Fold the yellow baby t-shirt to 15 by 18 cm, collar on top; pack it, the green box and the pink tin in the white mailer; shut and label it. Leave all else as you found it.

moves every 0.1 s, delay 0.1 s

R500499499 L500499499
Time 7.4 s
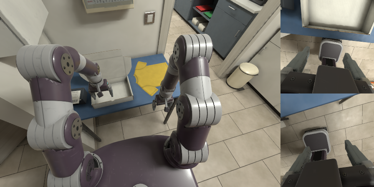C556 R534679342500600499598500521094e536555322 L443659350500600500598500520094e445550302 E489556

E503490
E512464
E522431
E531404
E535393
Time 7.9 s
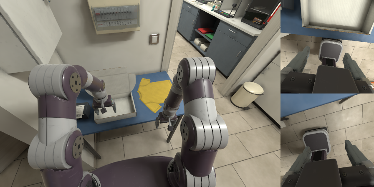C546 R540683337500600499599500515094e541558318 L450663350500600500599500514094e449554303 E492546

E532404
E522433
hold
hold
hold
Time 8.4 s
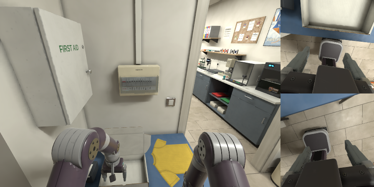C522 R555692328500600499600500502094e553567308 L467672353500600500600500500094e460563307 E500523

hold
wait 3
E490501
E468505
E437511
E405517
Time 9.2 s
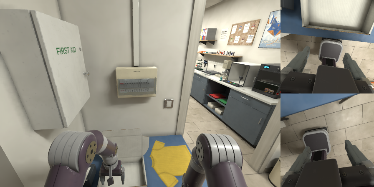C522 R550692330500600499600500506094e549567310 L462672352500600500600500504094e457563305 E498522

E378521
E359525
E349526
E350526
E362524
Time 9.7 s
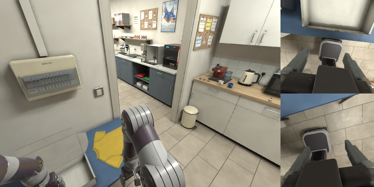C529 R478689340501600499576500565094e489565323 L394669304500600500577500563094e418560263 E461529

E384520
E415515
E450509
hold
hold
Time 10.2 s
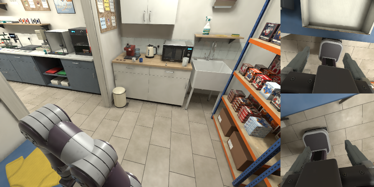C535 R418687308501600500526500597094e436562300 L369667230500600500527500596094e412558211 E426535

hold
hold
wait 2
E501500
E515504
E540512
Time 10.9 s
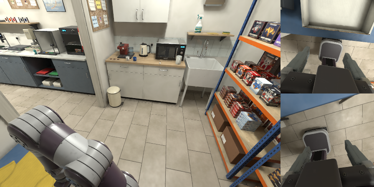C535 R417687307501600500525500597094e435562300 L369667229500600500526500597094e412558210 E425535

E572522
E604532
E629540
E646545
E652547
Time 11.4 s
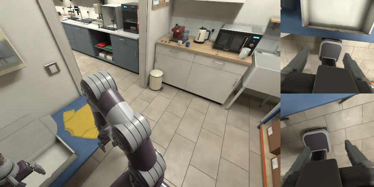C543 R463684337501600499567500575094e476559323 L384664290500600500568500574094e414555253 E453544

E648545
E632540
E607533
E575523
hold
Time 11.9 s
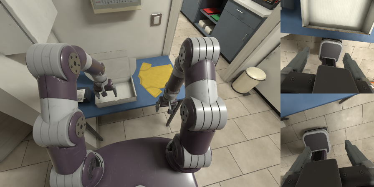C556 R544679338500600499599500512094e544555319 L454659354500600500599500511094e452550307 E494556

hold
hold
hold
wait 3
B501499500
B505494501
